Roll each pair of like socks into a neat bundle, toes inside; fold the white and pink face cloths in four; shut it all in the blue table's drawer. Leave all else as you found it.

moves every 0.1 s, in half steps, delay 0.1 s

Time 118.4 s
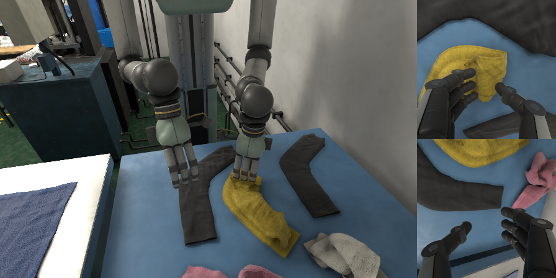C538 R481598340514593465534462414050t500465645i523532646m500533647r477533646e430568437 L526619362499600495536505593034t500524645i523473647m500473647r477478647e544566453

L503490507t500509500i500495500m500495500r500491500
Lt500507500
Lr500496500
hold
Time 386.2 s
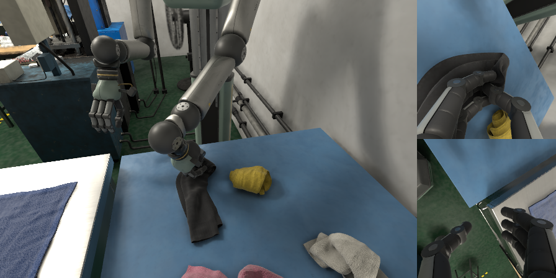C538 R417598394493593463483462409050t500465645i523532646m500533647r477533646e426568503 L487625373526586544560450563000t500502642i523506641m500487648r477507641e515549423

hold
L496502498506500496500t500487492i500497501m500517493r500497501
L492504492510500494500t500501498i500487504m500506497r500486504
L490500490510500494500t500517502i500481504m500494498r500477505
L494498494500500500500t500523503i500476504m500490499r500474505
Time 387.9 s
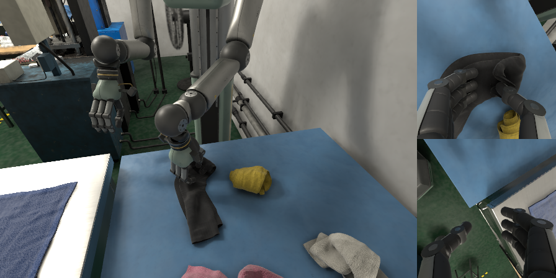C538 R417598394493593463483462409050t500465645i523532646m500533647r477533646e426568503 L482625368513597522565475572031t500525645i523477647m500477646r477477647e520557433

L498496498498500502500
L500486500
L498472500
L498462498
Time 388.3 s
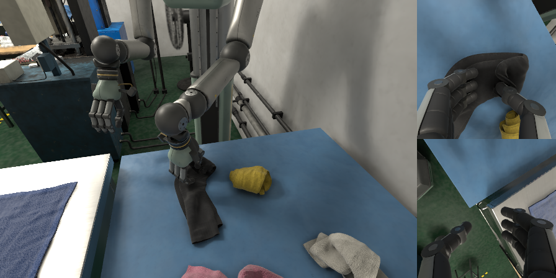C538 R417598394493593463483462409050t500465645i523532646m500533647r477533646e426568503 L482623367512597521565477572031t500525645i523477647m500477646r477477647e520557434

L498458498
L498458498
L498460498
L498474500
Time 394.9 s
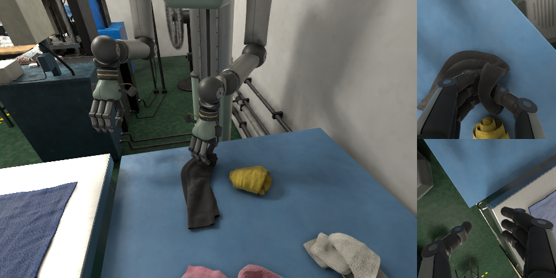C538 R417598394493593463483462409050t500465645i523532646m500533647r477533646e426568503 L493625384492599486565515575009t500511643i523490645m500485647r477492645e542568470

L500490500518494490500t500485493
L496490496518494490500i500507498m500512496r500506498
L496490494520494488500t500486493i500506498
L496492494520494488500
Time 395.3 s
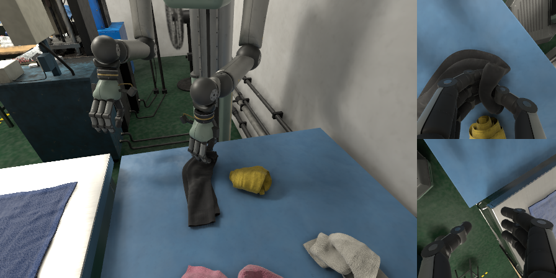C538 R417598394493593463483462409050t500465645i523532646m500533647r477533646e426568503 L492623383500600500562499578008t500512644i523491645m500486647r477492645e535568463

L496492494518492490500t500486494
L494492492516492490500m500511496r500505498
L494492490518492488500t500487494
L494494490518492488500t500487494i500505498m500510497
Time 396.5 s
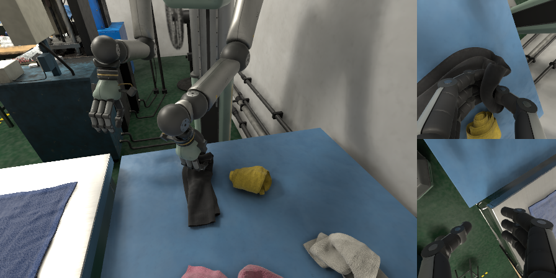C538 R417598394493593463483462409050t500465645i523532646m500533647r477533646e426568503 L488622377523589540541454579008t500512644i523491646m500487647r477493645e519556432

L494506490516494486500
L494506492516496488500t500490495m500508497
L496508494516496488500t500490496
L498506496514496490500
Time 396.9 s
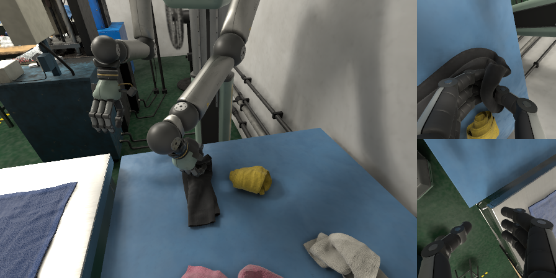C538 R417598394493593463483462409050t500465645i523532646m500533647r477533646e426568503 L487624375530580552533441573008t500512644i523491646m500487647r477493645e512545419

hold
Lt500490496i500503499
L504498508500500500500
Lt500491496m500507498
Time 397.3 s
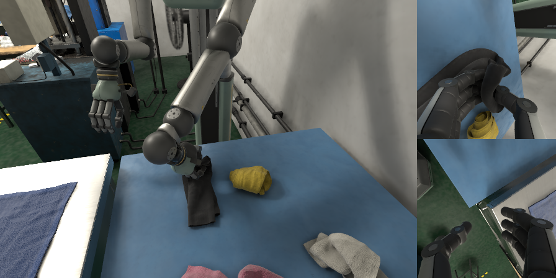C538 R417598394493593463483462409050t500465645i523532646m500533647r477533646e426568503 L487624374531578555531437572008t500513644i523491646m500487647r477493645e510540414

L502498504
Lr500502500
hold
hold
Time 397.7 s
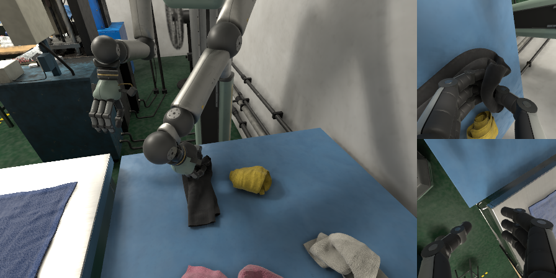C538 R417598394493593463483462409050t500465645i523532646m500533647r477533646e426568503 L487624374531578555531437571008t500513644i523491646m500487647r477492646e509539414

hold
L500498502490500504500t500492497i500502499m500506498r500502499
L500498498482500510500t500500499i500495500m500499499r500495500
L500498498478500512500t500512501i500485501m500489500r500484501
L498498496478500512500t500518501i500483501m500484500r500483501
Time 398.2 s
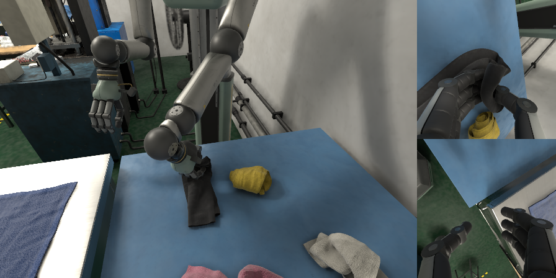C538 R417598394493593463483462409050t500465645i523532646m500533647r477533646e426568503 L486624373527584548534445577010t500513644i523488646m500486647r477490646e514549422

L498500494482500510500t500519500i500482500m500484499r500481500
L498500492484500510500t500513500i500489500m500490500r500488500
L496500492484500510500t500506500i500495500m500496500r500494500
L498500494482500510500
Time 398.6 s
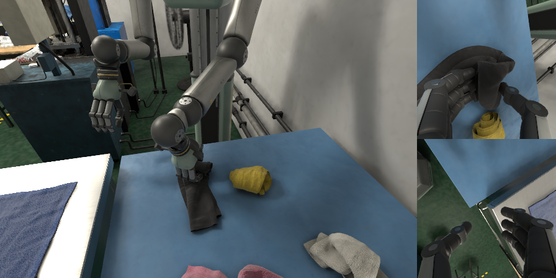C538 R417598394493593463483462409050t500465645i523532646m500533647r477533646e426568503 L485625371520591536537459583043t500531645i523471647m500470647r477470647e518554429

L498500494482500510500
L498500494484500510500
L496500494486500508500
L496500494486500506500
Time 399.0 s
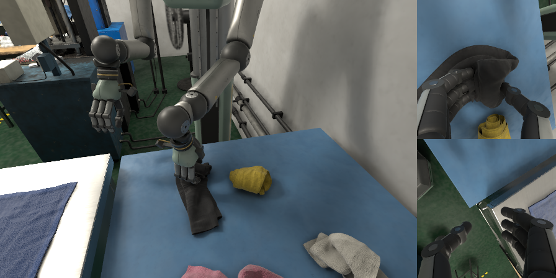C538 R417598394493593463483462409050t500465645i523532646m500533647r477533646e426568503 L484625369513596524540473588045t500532645i523470647m500470647r477470647e521558435

L496498492488500506500
L496500494490500506500
L498500496492500504500
L500496498
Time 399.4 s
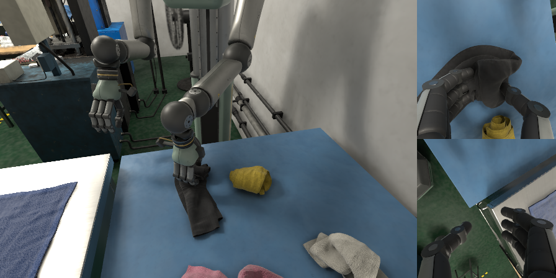C538 R417598394493593463483462409050t500465645i523532646m500533647r477533646e426568503 L483625367509598516541482589045t500532645i523470647m500470647r477470647e523560437

L500484498498500502500
L498470498
L498464498
L498460498
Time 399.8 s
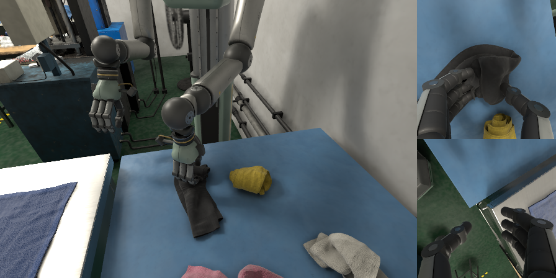C538 R417598394493593463483462409050t500465645i523532646m500533647r477533646e426568503 L483621366508599514541484590045t500532645i523470647m500470647r477470647e522560438

L498458498
L500460498
L500474500
hold
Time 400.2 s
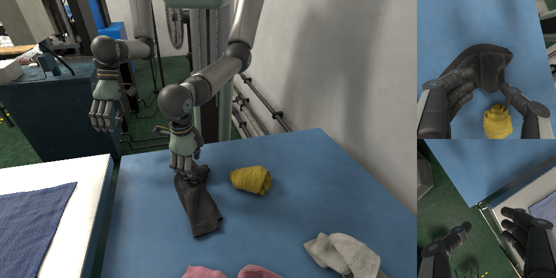C538 R417598394493593463483462409050t500465645i523532646m500533647r477533646e426568503 L483613365508599514541484590045t500532645i523470647m500470647r477470647e522559437

hold
hold
hold
B502497502
B507490508
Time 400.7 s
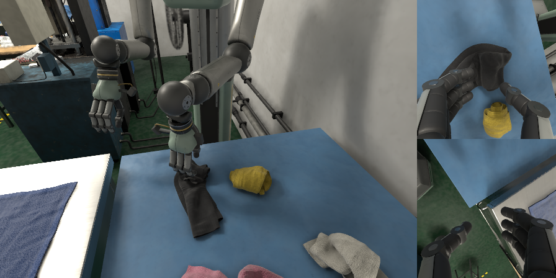C538 R417598394493593463483462409050t500465645i523532646m500533647r477533646e426568503 L483613366508599514541484590045t500532645i523470647m500470647r477470647e521559437

L500498500 B514479518
B521468527
B527459534
B532453539
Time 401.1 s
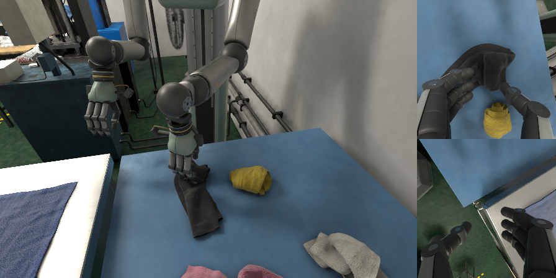C538 R413598386495593463489462408050t500465645i523532646m500533647r477533646e412568494 L480613362507599515535484592045t500532645i523470647m500470647r477470647e512559435

L496498502 B534449542
B536447544
B534451542
B533453540
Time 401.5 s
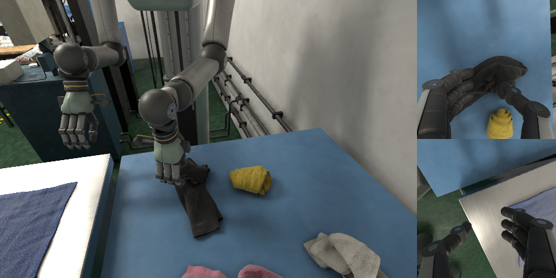C538 R402598370500593462500462407050t500465645i523532646m500533647r477533646e388568477 L472613355505599515523484596045t500532645i523470647m500470647r477470647e495559431

B527460534
B522466528
B516476520
B508487511
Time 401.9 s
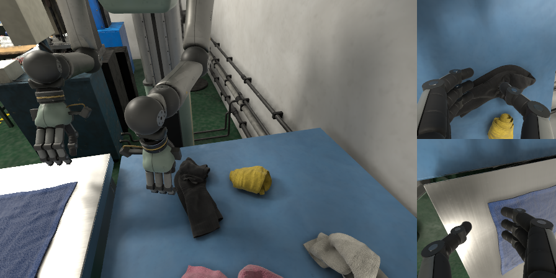C538 R396598357504593463509462408050t500465645i523532646m500533647r477533646e373568464 L467613348504599516514484598045t500532645i523470647m500470647r477470647e484559428

hold
hold
hold
hold
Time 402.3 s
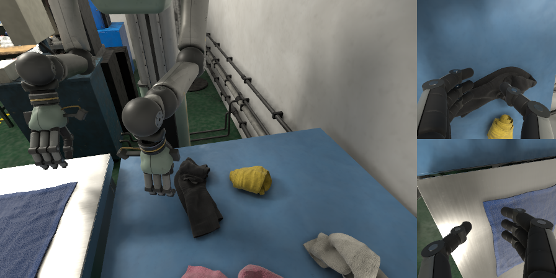C538 R397597356504593462511462408050t500465645i523532646m500533647r477533646e373568463 L468613348503599516513484598045t500532645i523470647m500470647r477470647e484559428

hold
hold
hold
hold
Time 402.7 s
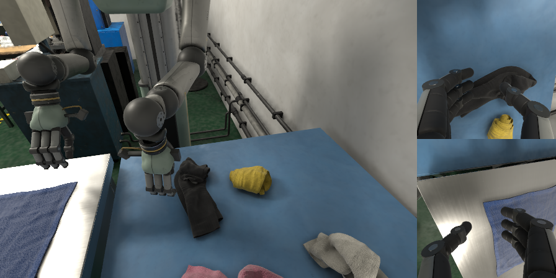C538 R396598355504593463511463408050t500465645i523532646m500533647r477533646e373568463 L467613348504599516513484598045t500532645i523470647m500470647r477470647e484559427

hold
hold
L511502520494504500500t500502500i500498500m500498500r500498500
L522504538489510503500
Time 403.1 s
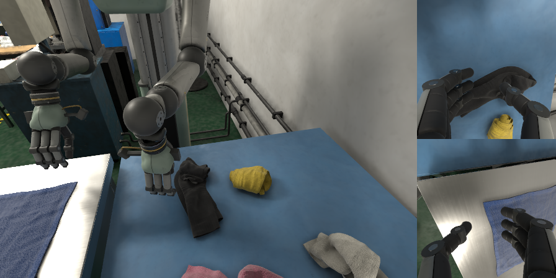C538 R396598356504593463511462408050t500465645i523532646m500533647r477533646e373568463 L467613348504599515513484598045t500532645i523470647m500470647r477470647e484560430

L526506546486512504500
L528504546487510502500
L528506546487510502500
L526506544487510502500
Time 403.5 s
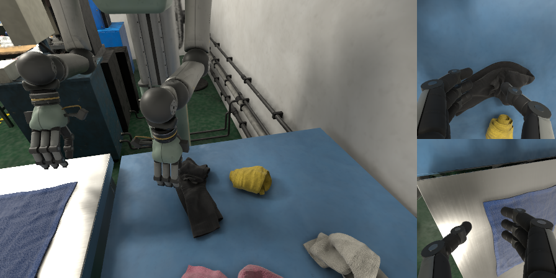C538 R396598356504593463511462408050t500465645i523532646m500533647r477533646e373568463 L473614357502600505521494598048t500534645i523469647m500468647r477468647e488566445

L526506544487510502500
L526506544487512502500
L526506546487512502500
L526506544485510502500
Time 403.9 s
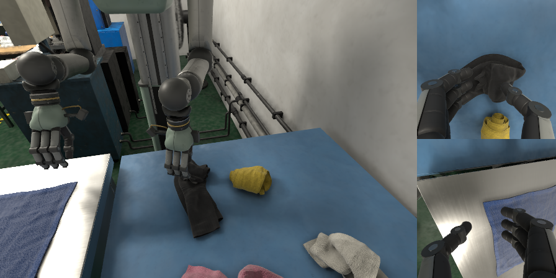C538 R396598355504593463511462408050t500465645i523532646m500533647r477533646e373568463 L479616366500600495530505595048t500534645i523468647m500468647r477468647e490568461

L525510541484508504500
L521514536482508503500
L517524528479504502500
L511530518476502503500
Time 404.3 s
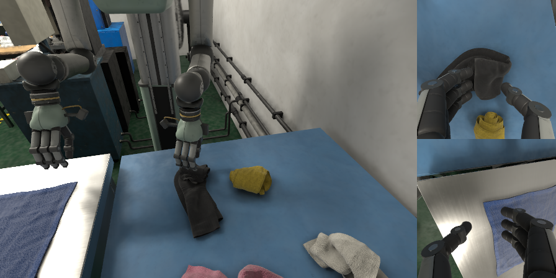C538 R396598356504593463511462408050t500465645i523532646m500533647r477533646e373568463 L484619374498598482535518592048t500534645i523468647m500468647r477468647e492567476

L507538512482500503500
L504540507491500501500
L501528502
L499510502498500499500
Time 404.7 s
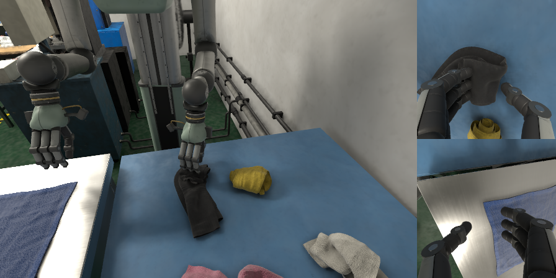C538 R396598356504593463511462408050t500465645i523532646m500533647r477533646e373568463 L485627376496596472535528589048t500534645i523468647m500468647r477468647e495566482

hold
hold
hold
L498500499t500498500i500502500m500502500r500502500
L497502497498500501500t500495500i500505500m500506500r500505500
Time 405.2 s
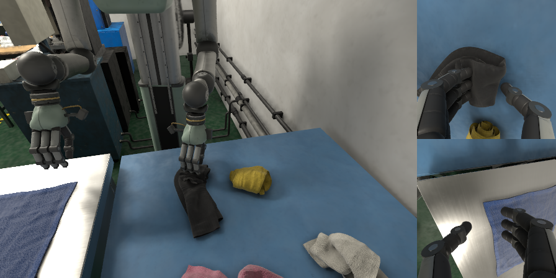C538 R396598356504593463511462408050t500465645i523532646m500533647r477533646e373568463 L485627376497596471535528589048t500533645i523468647m500468647r477468647e496566482

L497502497493500502500t500491500i500509500m500509500r500509500
L497502497491500501500t500489500i500511500m500511500r500511500
L497500497491500501500t500488500i500512500m500512500r500512500
L499500498491500501500t500488500i500512500m500512500r500512500
